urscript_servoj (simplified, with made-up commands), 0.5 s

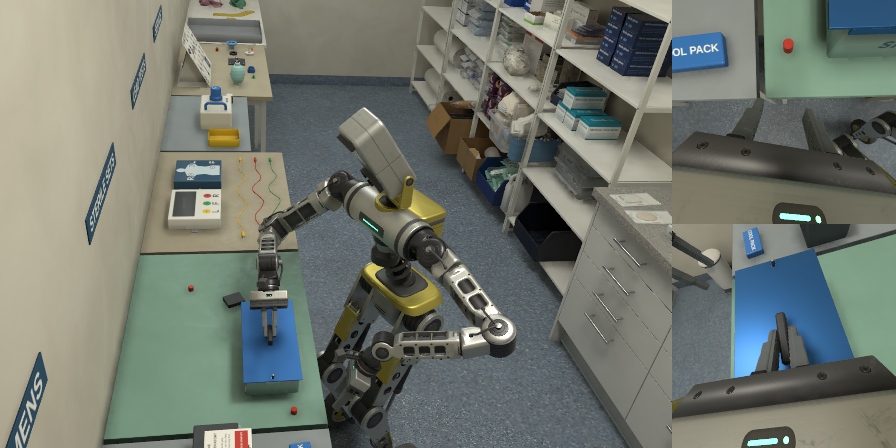R joints 41 31 -55 108 -124 56 -5, 464 15 101, 34 68 -64, 89 -45 0, 14. L joints 45 81 -67 123 -118 48 7, 409 290 63, 44 -22 -87, -63 -77 -12, 55. Torso joints 407. Base. Camera 1154 1161 1348, -52 -66 -54, -81 57 8
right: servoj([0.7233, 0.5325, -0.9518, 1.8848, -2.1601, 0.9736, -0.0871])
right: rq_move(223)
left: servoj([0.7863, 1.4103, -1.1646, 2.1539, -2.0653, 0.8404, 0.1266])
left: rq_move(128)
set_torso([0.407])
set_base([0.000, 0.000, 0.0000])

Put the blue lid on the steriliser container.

right: servoj([0.7236, 0.5341, -0.9509, 1.8881, -2.1602, 0.9747, -0.0851])
right: rq_move(255)
left: servoj([0.7045, 1.1847, -1.1695, 1.9757, -2.5138, 0.5327, 0.6396])
left: rq_move(139)
